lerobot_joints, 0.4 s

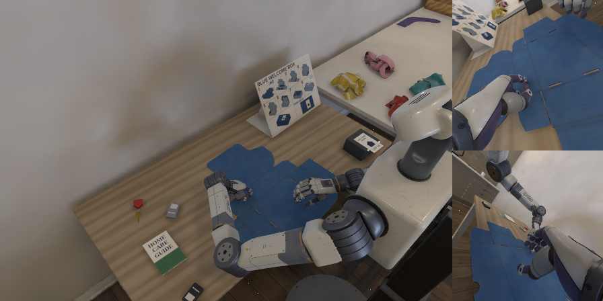R joints -8 47 -47 131 11 -16 13, 325 -22 87, 34 49 -81, 46 66 59, 43, tips 15 18 125, 21 77 125, 4 76 125, -12 76 122, -28 77 109. L joints 43 33 -55 77 84 -70 -49, 523 133 16, -19 2 -98, -20 98 5, 0, tips 32 -78 95, 29 -110 121, 5 -40 64, -10 -38 59, -22 -37 54. Torso joints 731. Base. Camera -38 720 1169, 52 -47 -72, -66 -75 1
{"right_j1.pos": -7.6, "right_j2.pos": 46.8, "right_j3.pos": -46.8, "right_j4.pos": 130.9, "right_j5.pos": 10.7, "right_j6.pos": -15.8, "right_j7.pos": 13.3, "right_grip.pos": 45, "right_thumb_x.pos": 15.2, "right_thumb_y.pos": 17.9, "right_thumb_z.pos": 124.6, "right_index_x.pos": 21.0, "right_index_y.pos": 76.6, "right_index_z.pos": 125.5, "right_middle_x.pos": 4.2, "right_middle_y.pos": 76.0, "right_middle_z.pos": 125.1, "right_ring_x.pos": -12.3, "right_ring_y.pos": 76.4, "right_ring_z.pos": 121.7, "right_little_x.pos": -28.0, "right_little_y.pos": 76.5, "right_little_z.pos": 109.0, "left_j1.pos": 43.0, "left_j2.pos": 33.1, "left_j3.pos": -54.7, "left_j4.pos": 77.3, "left_j5.pos": 84.3, "left_j6.pos": -69.8, "left_j7.pos": -48.7, "left_grip.pos": 0, "left_thumb_x.pos": 32.4, "left_thumb_y.pos": -78.0, "left_thumb_z.pos": 94.8, "left_index_x.pos": 29.0, "left_index_y.pos": -109.7, "left_index_z.pos": 121.3, "left_middle_x.pos": 5.0, "left_middle_y.pos": -40.0, "left_middle_z.pos": 64.0, "left_ring_x.pos": -9.9, "left_ring_y.pos": -37.8, "left_ring_z.pos": 58.7, "left_little_x.pos": -22.2, "left_little_y.pos": -37.1, "left_little_z.pos": 54.5, "t1.pos": 730.8, "forward.pos": 0.0, "left.pos": 0.0, "turn_left.pos": 0.0}

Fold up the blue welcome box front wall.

{"right_j1.pos": -27.5, "right_j2.pos": 37.5, "right_j3.pos": -43.8, "right_j4.pos": 124.5, "right_j5.pos": -2.2, "right_j6.pos": 5.5, "right_j7.pos": 6.2, "right_grip.pos": 37, "right_thumb_x.pos": 15.3, "right_thumb_y.pos": 20.1, "right_thumb_z.pos": 124.4, "right_index_x.pos": 21.0, "right_index_y.pos": 72.4, "right_index_z.pos": 125.5, "right_middle_x.pos": 4.2, "right_middle_y.pos": 73.9, "right_middle_z.pos": 125.1, "right_ring_x.pos": -12.3, "right_ring_y.pos": 74.1, "right_ring_z.pos": 121.7, "right_little_x.pos": -27.9, "right_little_y.pos": 76.0, "right_little_z.pos": 109.0, "left_j1.pos": 43.1, "left_j2.pos": 33.0, "left_j3.pos": -54.8, "left_j4.pos": 77.1, "left_j5.pos": 84.3, "left_j6.pos": -69.9, "left_j7.pos": -48.7, "left_grip.pos": 0, "left_thumb_x.pos": 32.3, "left_thumb_y.pos": -78.0, "left_thumb_z.pos": 94.9, "left_index_x.pos": 28.9, "left_index_y.pos": -109.8, "left_index_z.pos": 121.5, "left_middle_x.pos": 5.0, "left_middle_y.pos": -40.0, "left_middle_z.pos": 63.9, "left_ring_x.pos": -10.2, "left_ring_y.pos": -37.9, "left_ring_z.pos": 59.2, "left_little_x.pos": -22.0, "left_little_y.pos": -37.1, "left_little_z.pos": 54.5, "t1.pos": 730.8, "forward.pos": 0.0, "left.pos": 0.1, "turn_left.pos": 0.0}
